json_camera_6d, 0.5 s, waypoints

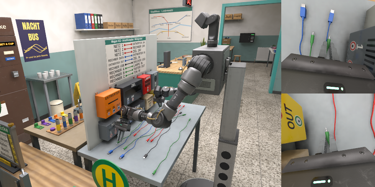R 203 123 1947, 19 72 67, 92 10 -37, 10. L -150 328 1347, -23 97 -5, -81 -16 56, 10. Base. Camera 1622, -3 -95 -32
{"right": {"position": [0.203, 0.123, 1.947], "rotation": [0.336, -0.685, 0.646, 0.922, 0.101, -0.373], "gripper": 0.010}, "left": {"position": [-0.150, 0.328, 1.347], "rotation": [-0.539, -0.172, -0.825, -0.810, -0.164, 0.563], "gripper": 0.010}, "base": [0.000, 0.000, 0.000]}

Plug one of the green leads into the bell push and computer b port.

{"right": {"position": [0.224, 0.084, 1.958], "rotation": [-0.223, -0.731, 0.646, 0.973, -0.213, 0.095], "gripper": 0.000}, "left": {"position": [-0.057, 0.247, 1.431], "rotation": [-0.848, -0.258, -0.462, -0.371, -0.334, 0.867], "gripper": 0.000}, "base": [0.000, 0.000, 0.000]}
